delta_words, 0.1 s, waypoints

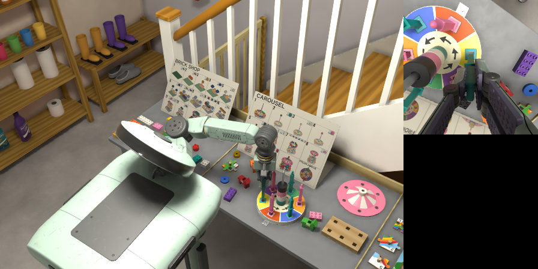R 168 1303 1131, 0 100 0, -98 0 17, 11. Base. Camera 1448, -4 67 74, 100 6 0

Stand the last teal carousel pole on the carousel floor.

R down 32 tipaway 0 close 11
